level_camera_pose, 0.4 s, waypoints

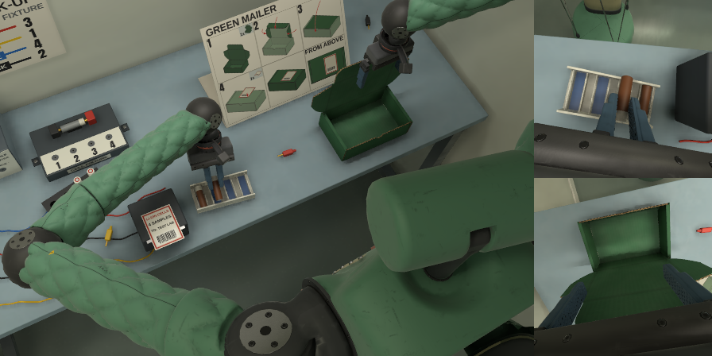R 360 1234 914, 0 100 0, -87 0 -49, 110. L -57 1395 669, 13 90 -42, -95 0 -30, 17. Base. Camera 2319, 5 90 44, 100 -6 0
R590809479500600500413500451110 L486849417513590458405500470017 B500500500

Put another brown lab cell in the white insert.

L485849418513590458405500470011
